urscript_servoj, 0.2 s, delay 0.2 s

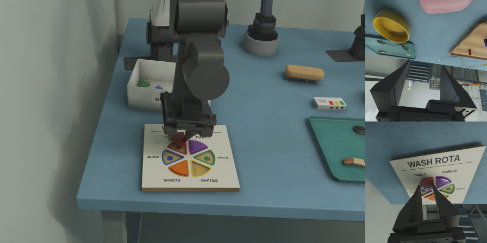R joints -1 18 103 51 96 4, 396 -317 36, 15 -10 -98, 10 99 -9, 29. L joints -11 -31 133 41 74 -21, 310 318 121, 62 -15 -77, 25 97 1, 75. Camera 897 -433 484, -76 18 -63, 19 98 7
servoj([-0.0106, 0.3102, 1.7918, 0.8843, 1.6697, 0.0714]) # right
rq_move(158) # right
servoj([-0.1954, -0.5431, 2.3230, 0.7153, 1.2962, -0.3620]) # left
rq_move(0) # left

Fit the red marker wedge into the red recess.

servoj([-0.0157, 0.3103, 1.8064, 0.8527, 1.6697, 0.0736]) # right
rq_move(174) # right
